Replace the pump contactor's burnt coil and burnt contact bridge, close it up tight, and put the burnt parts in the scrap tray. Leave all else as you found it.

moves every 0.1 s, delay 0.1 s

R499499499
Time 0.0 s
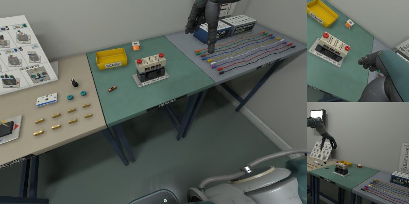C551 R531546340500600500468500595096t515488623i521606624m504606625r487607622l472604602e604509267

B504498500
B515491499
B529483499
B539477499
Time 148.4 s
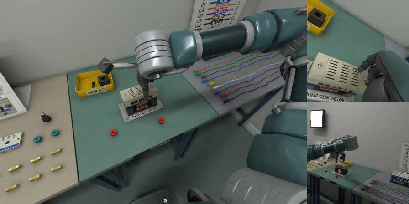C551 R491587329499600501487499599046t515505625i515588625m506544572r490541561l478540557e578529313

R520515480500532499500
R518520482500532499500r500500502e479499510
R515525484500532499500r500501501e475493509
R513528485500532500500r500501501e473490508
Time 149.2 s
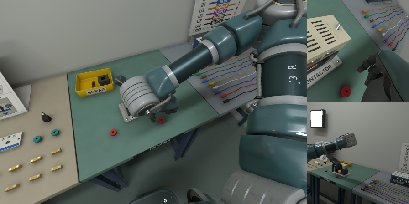C551 R506609317500600501571500570045t515505625i515588625m506544574r490540566l479539560e558528321

R501513497
hold
hold
hold
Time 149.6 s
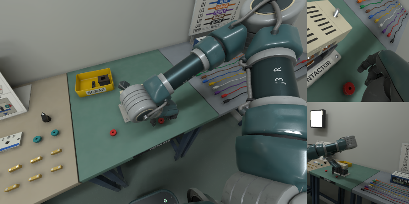C551 R506613316500600501574499567045t515505625i515588625m506544574r490540566l479539560e557530322

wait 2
R499506499t500504500i500494500
R499513498t500510500i500489500
R499514498t500511500i500488500
R499511499t500510500i500495500
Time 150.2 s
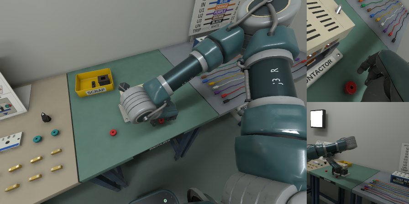C551 R506616316500600500574500567035t515512625i515580625m506544574r490540566l479539560e555533323

R499506499t500502500i500498500
Rt501502499i501493499l500500499
Rt501509498i501485497m500500497r500500498l500500498
Rt501518496i502479495r500500497l501500497
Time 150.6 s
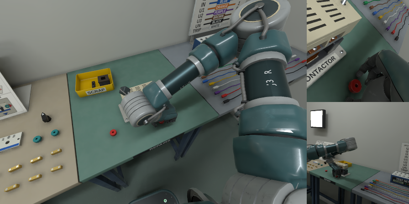C551 R506619316500600501574500567026t515518624i515574625m506544574r490540566l479539559e555534324

Rt499499501i499502501m500500501r500500501l500500501
R500499499t499495502i499507503l500500502
R500499500t500500501i500501501m500500502r500500501l500500501
Rt501511498i501489498m500500497r500500497l501501498
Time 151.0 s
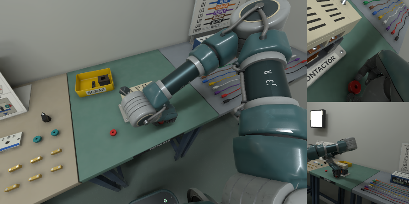C551 R506619316500600501574500567018t515522624i515568625m506543573r490540565l479539559e555534324

Rt500503500i499499500m500500501r500500501l500500501
Rt499501501i499501501l500500501
Rt500503500i500498500m500500501r500500501
Rt501511497i502490497m500500497r500500497l500500498
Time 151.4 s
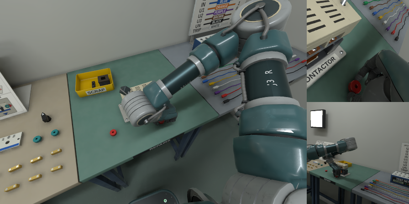C551 R506618316500600501574500567013t515526625i515565625m507543574r490540566l479539559e555534324

Rt501516496i502486496l501500497
Rt501514496m500500497r500500497
Rm500500497r500500497l501501497
Ri502487496m500500497r500500497
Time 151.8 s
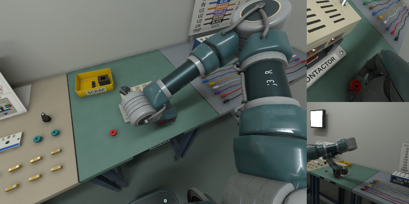C551 R506618316500600501574500567009t515529624i515563625m507543571r490540563l479539557e555534323

Rm500500497r500500497l500500498
R500498498m500500497r500500497l500500498
R500491498
R499481500m500500497r500501498l500501498
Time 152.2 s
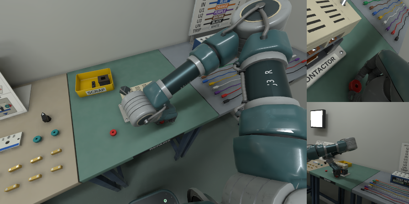C551 R506618316500600501574500567009t515530624i515563625m507543567r491540559l479540554e555534323

R497468506
R495459511500499500500
R493458516500493500500t501512497m500501499r499501499l500501499e515475486
R492464519500485500500
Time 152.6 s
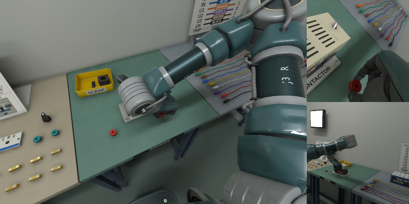C551 R505604320500600501573500568009t515530624i515563625m507543564r491541557l479541552e561524319

R492472517500476500500
R494479514500470500500m500501499r500502499
R496483511500466500500
R496485510500465500500
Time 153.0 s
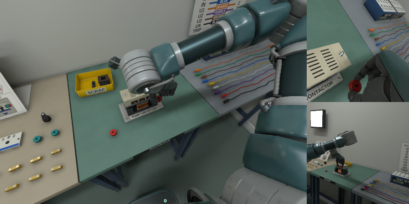C551 R502594326500600500549500587010t515529624i515563625m507545563r490542556l478542551e568521315

R495486510500465500500e536509483
R494487511500465500500e535510482
R495488511501466500500e533513482
R495489512501466500500e531516483
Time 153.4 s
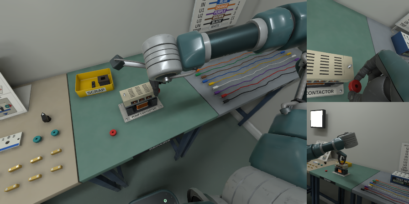C551 R500588332500600500500500600010t515529624i515563625m507545562r490543556l478542551e583524308

R495489513500465500500e526516484
R494490514500465500500e521515487
R493494515500467501500e514513492
R494499516500469501500
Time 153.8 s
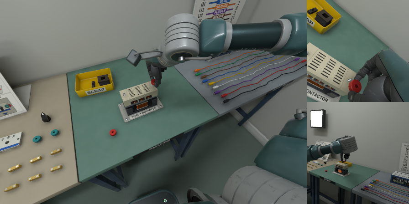C551 R498583338500600501447500585010t515529624i515563625m507545562r490543556l478542551e594531302

R496508511500476500500
R498515505501484500500
R498511500501492500500
R499504498
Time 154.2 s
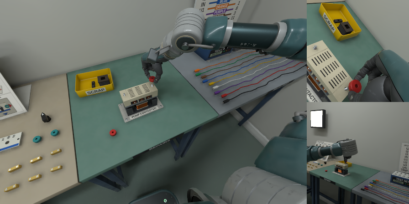C552 R497586343500600501425500566010t515529624i515563625m507545562r490543556l478542551e595534302

R499500498
R500500499500500500500
hold
hold
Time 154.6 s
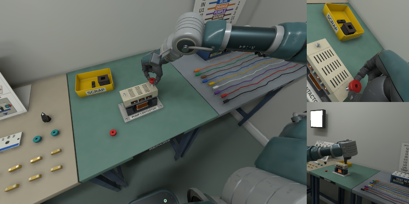C551 R497587343500600501423499564010t515529624i515563625m507545562r490543556l478542551e595535302

R499500498
R498501498
R498503497
R499504498
R499505498
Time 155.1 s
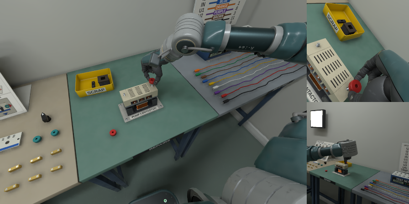C551 R496588343500600501423499564010t515529624i515563625m507545562r490543556l478542551e595535302

R499505499
R499505499
R499505499
R499504498
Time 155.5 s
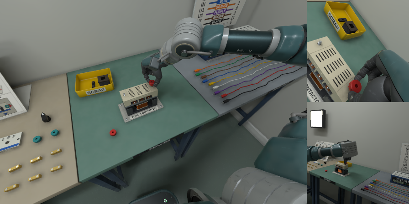C551 R496590343500600501423499564010t515529624i515563625m507545562r490543556l478542551e595536302

R500502498
hold
hold
R500502499500518499500t502516495i503484495e497501504
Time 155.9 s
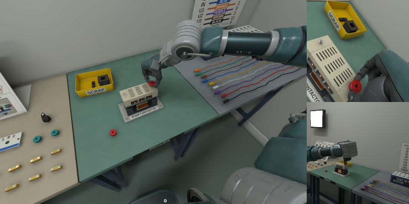C551 R496591343500600501423499564010t515529624i515563625m507545562r490543556l478542551e595536303

R500502500500536499500t502517495i503483494
R500501500500546500500
R500501499500550500500
R500501499500553500500
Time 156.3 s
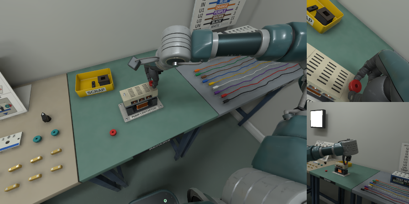C551 R496591343500600500463500593010t515529624i516563625m507545562r490543556l478542551e590534307

R500501499500553500500e453481523
R500501499500553499500e450479520
R500501498500553499500
R500501498500553499500e451485513
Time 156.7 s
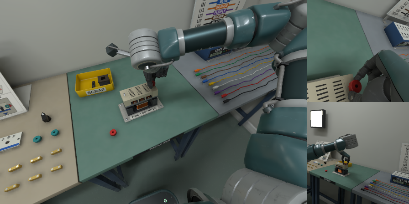C551 R497591343499600500537500593010t515529624i516562625m507545562r490543556l478542551e572527315

R500501498500553499500e452477506
R500500497500538499500e464476499
R500498498500518499500
R500497498e494492497
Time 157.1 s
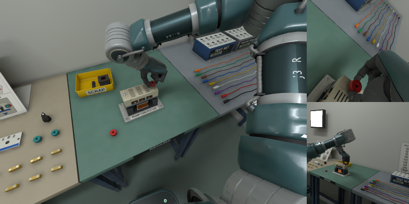C552 R497591343500600500584500554010t514529624i516563625m507545562r490543556l478542551e554517318

hold
hold
R500498498500497500500t503516495i502485495
R500499499500491500500t501507498i501493498
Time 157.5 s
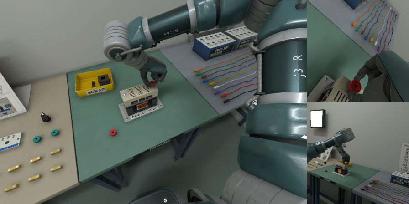C552 R497591342500600500585500553010t515529624i516562625m507545562r490543556l478542551e553516317

R500499499501472500500t499500500i500501500
R499499499501452500500t499499500
R499499499500442500500t499499500i500501500e550507486
R499500499500443500500t499498500i500502500
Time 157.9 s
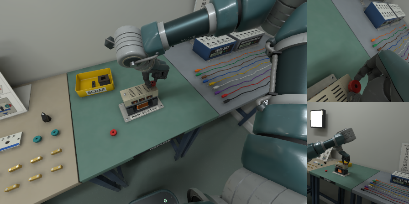C551 R497591343500600501549500587013t515527624i515565625m507545562r490543556l478542551e561517315

R499500499500463500500t499497500i500503500
Rt500495500i500506500m500499505r500498504l500499501
Rt500496500m500498507r500499504l500498505
R498500498501500500500m500498507r500500505l500499504
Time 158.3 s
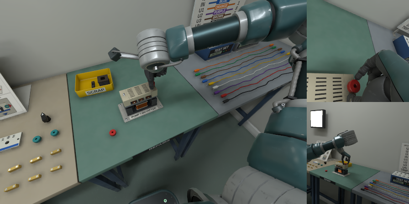C551 R496591343500600500508500600019t515523624i515570625m507544565r490541558l478541552e575520311

Rm499500506r500499505
Rm499500505r500500503l501500502
Rr500500502
Rr500500502l500500502
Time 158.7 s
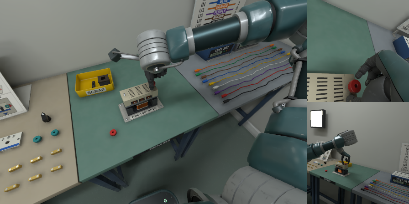C551 R497591343500600501508499600021t515521624i515572625m506543573r490541563l479540556e575520311

R496499504t500501500l500500502
R490499512500499500500
R488499518r500499501
R493499520500499500500l500500501e495500503
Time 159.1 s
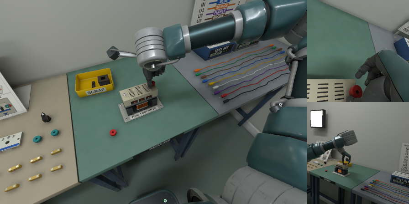C551 R494591347500600501507499600025t515518625i515572625m506543574r490541565l478540558e572521313

R503499518e504501499
R513499513t499507499l500499501e513503495
R519499505t498507499
R520500495t494504499
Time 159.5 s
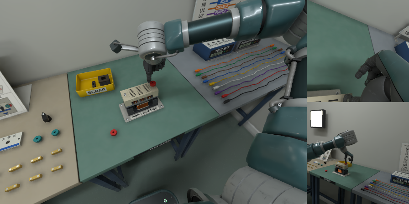C552 R497591353500600501507499600019t520523624i515572625m506543574r490540566l478539560e574521312

R515500485500500500500t493500500l501500500
R506500479t494496500
R495500480t497495500
R486500485t499494501
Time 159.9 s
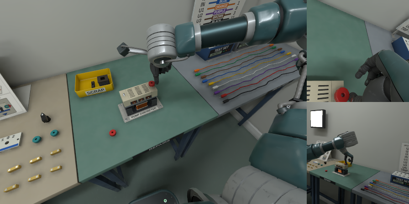C551 R501591348500600501507499600017t512526623i515572625m506543574r490540566l479539560e579522309

R481500494t501496501
R480500503t504496501
R485500511t506500501
R493500517t507504500
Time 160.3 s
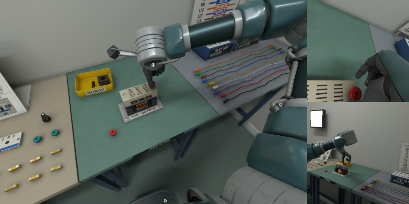C551 R494591347500600500507500600027t511515625i515572625m506543574r490540566l479539560e572521313

R504499518t506507500
R513499514t503509499
R519499506t500510499e517503492
R520500496t495507499
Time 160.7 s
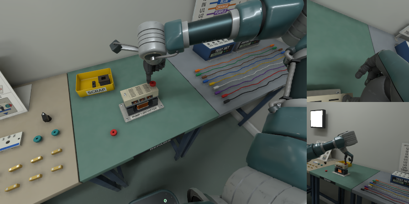C552 R496591353500600500507500600021t522521624i515572625m506543574r490540566l479539560e574522312

R515500486t493502500
R507501480t492497500
R496501480t494493501
R486501484t497490502
